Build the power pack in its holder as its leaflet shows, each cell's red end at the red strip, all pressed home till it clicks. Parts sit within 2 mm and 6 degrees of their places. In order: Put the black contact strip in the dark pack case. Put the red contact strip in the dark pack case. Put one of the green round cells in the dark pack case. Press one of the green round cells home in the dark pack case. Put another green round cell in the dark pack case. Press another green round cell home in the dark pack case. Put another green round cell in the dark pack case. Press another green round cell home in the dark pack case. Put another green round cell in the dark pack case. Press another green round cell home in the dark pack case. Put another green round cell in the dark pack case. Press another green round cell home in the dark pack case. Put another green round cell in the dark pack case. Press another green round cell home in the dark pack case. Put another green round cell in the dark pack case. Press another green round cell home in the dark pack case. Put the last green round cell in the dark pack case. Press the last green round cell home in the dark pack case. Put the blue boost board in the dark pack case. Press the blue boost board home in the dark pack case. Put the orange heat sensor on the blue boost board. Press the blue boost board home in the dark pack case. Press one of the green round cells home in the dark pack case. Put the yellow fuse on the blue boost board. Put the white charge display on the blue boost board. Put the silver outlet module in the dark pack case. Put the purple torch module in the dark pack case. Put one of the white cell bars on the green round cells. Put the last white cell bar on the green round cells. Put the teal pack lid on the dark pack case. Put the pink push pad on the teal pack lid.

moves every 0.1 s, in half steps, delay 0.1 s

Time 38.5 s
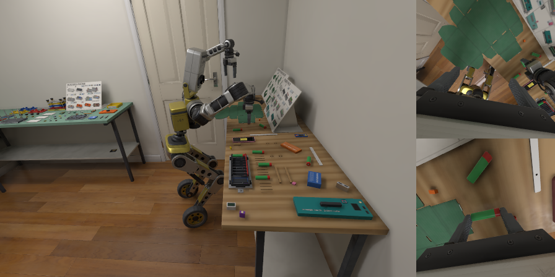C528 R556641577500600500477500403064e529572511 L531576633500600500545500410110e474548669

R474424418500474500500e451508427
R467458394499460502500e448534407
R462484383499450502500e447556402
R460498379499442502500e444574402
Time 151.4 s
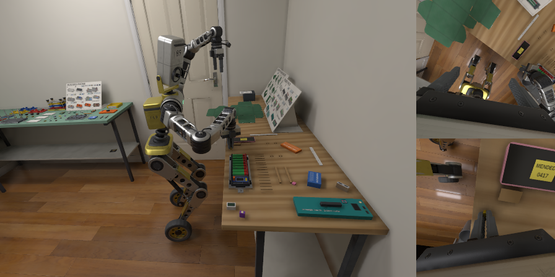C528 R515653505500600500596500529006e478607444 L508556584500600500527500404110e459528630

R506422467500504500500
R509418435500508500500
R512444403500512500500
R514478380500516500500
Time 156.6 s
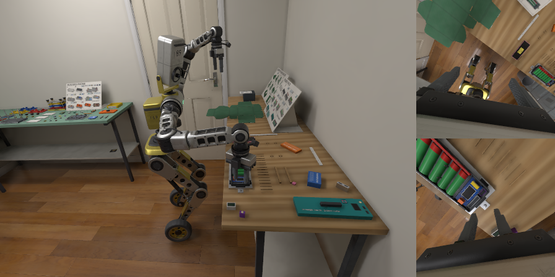C528 R516640413500600500572500430038e446594430 L508556584500600500527500404110e459528630

R462500436498594499500
R462502436498586499500
R464504440500574500500
R475510456500550500500
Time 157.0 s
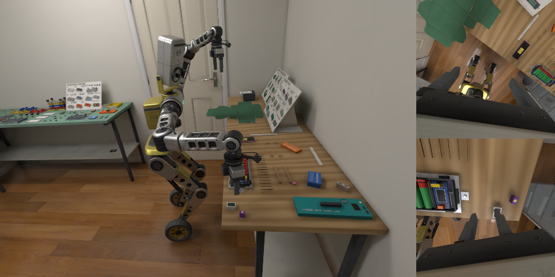C528 R508640400500600500511500401038e443592430 L507556584500600500527500404110e459528630

R486516475499522502500
R494518491
R500512497
R500506500
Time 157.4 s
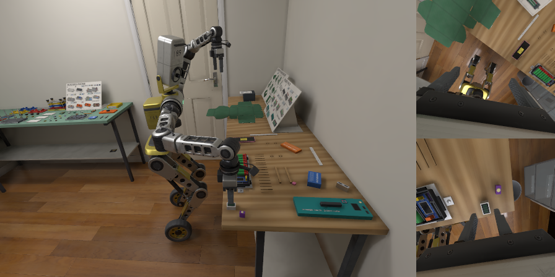C528 R504643393500600500488500401038e443592430 L508556584500600500527500404110e459528630

hold
hold
hold
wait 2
R500520500
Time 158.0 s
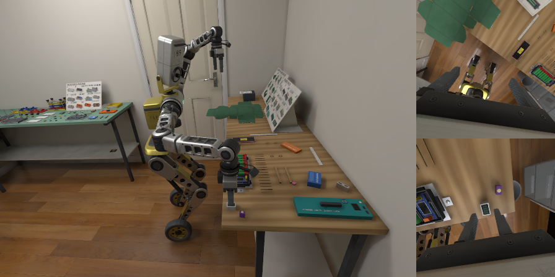C528 R504643393499600500488500401038e442592430 L508556584500600500527500404110e459528630

R500540500500502500500
R500540500
R500530500
R500518500
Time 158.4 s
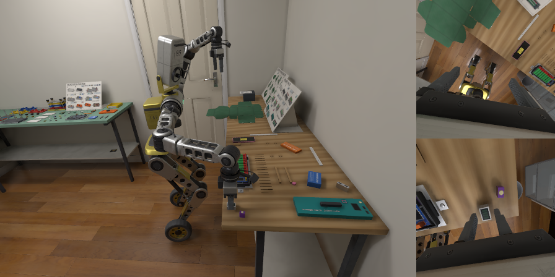C528 R504650393499600500487500401038e442593430 L508556584500600500527500404110e459528630

R500510500
R500504500
hold
hold
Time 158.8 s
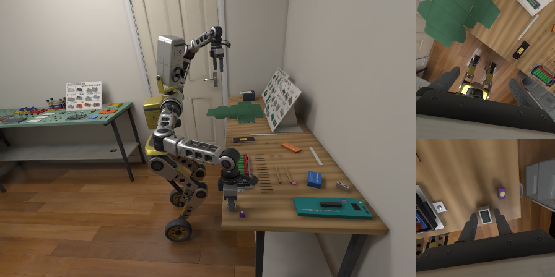C528 R504652393499600500487500401038e442593430 L508556584500600500527500404110e459528630

R500500500498500499462
hold
hold
hold
hold
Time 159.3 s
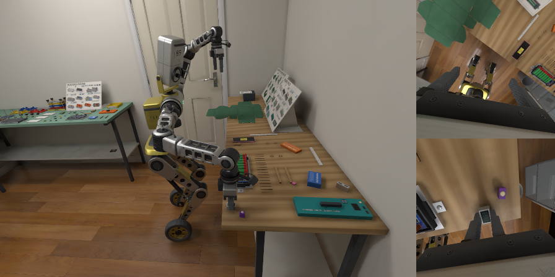C528 R504652393500600499487499401021e442593430 L508556584500600500527500404110e459528630

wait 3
R500478500
R502456504
R508436523
R518430547
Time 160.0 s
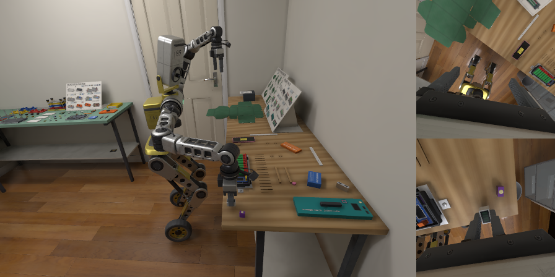C528 R505646394500600499487499401021e442592430 L508556584500600500527500404110e459528630

R530450575502498501500
R540480596
R543498606
R541502605
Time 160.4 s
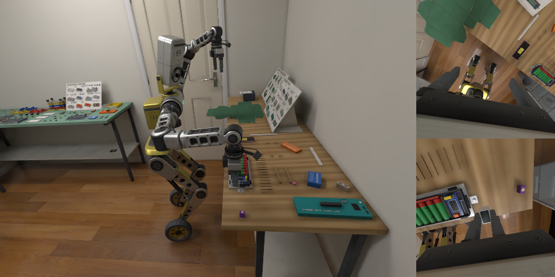C528 R511637411500600500488499401021e442592430 L508556584500600500527500404110e459528630

R536506589
R526512567
R514518539
R506520516
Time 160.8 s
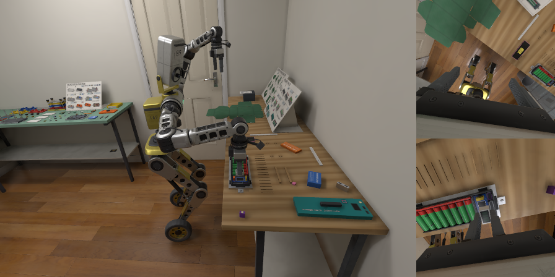C528 R518639429500600500488500401021e446594430 L508556584500600500527500404110e459528630

R502516504
R500508500
hold
R500502500
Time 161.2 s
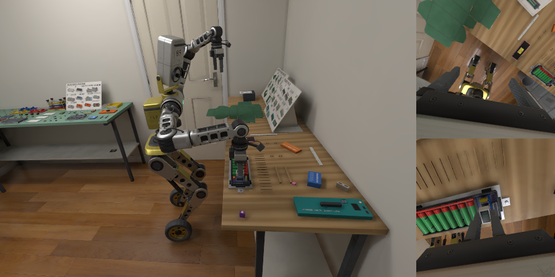C528 R518642430500600500488500401021e447594430 L508556584500600500527500404110e459528630

hold
hold
hold
R500512500500498500500
R500524500
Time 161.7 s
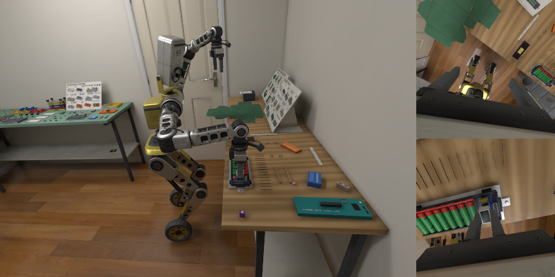C528 R518642430500600500488500401021e447594430 L508556584500600500527500404110e459528630

R498528499
R498524499
R500518500
R501516498
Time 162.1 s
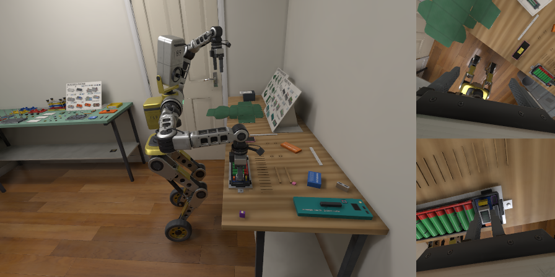C528 R518647430500600500489500401021e446595430 L508556584500600500527500404110e459528630

R501522498
R500528500500500500500
hold
hold
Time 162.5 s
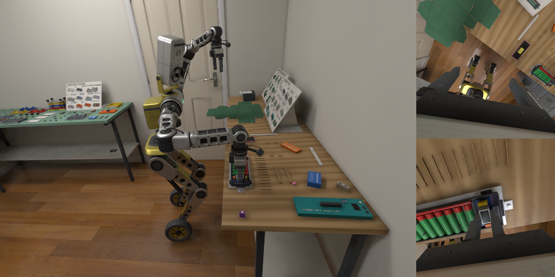C528 R518648430501600500489500401021e446594430 L507556584500600500527500404110e459527630

R500516500
R500506500
R500500500
R500496500
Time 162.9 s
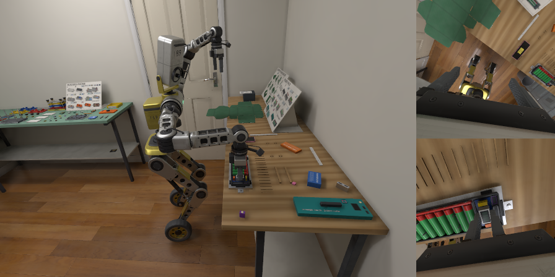C528 R518648430500600500489500401021e446595430 L508556584500600500527500404110e459528630

hold
hold
R500496500500500500510
R500496500500500500506
hold
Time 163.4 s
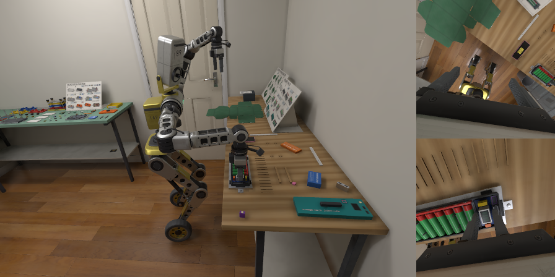C528 R518647430500600499489499401030e446595430 L508556584500600500527500404110e459528630

hold
R500496500
R500476500
R502454501
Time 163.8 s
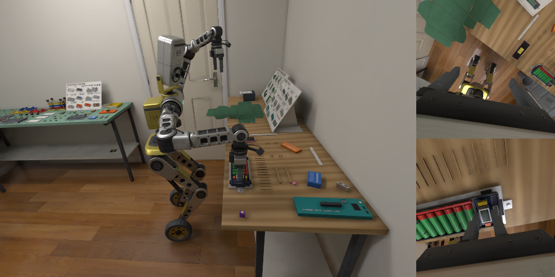C528 R518646430500600500489500401027e446595430 L508556584500600500527500404110e459528630

R500444500
R500448500
R500468500
hold
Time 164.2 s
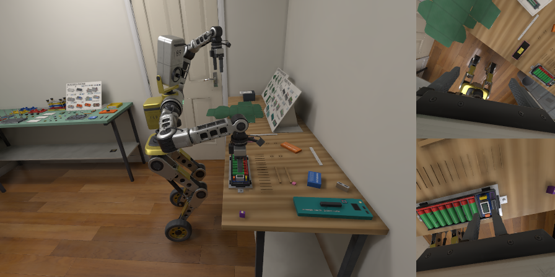C528 R518635430500600500489500401027e447594430 L508556584500600500527500404110e459528630

hold
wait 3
B500500495
B500500486
B500500474
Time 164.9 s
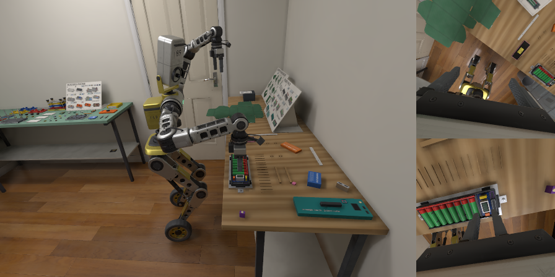C528 R518635429500600500489500401027e447594430 L508556584500600500527500404110e459528630

R498500499 B500500464
L500500497 B500500455
R498500499 B500500447
B500500439
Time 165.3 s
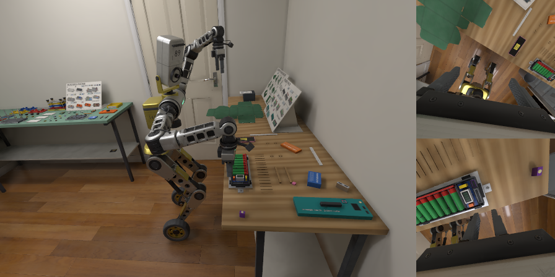C528 R504635420500600500478500402027e434594428 L510556574500600500517500401110e466528625

R498500499 B500500432
B500500427
B500500424
B500500421
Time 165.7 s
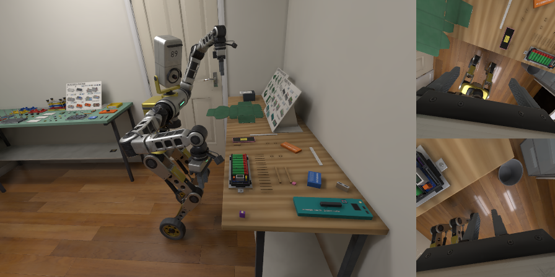C528 R474635406500600500459500409027e407594428 L511556556500600500497500400110e479528615

B500500420
B500500421
B500500423
B500500426
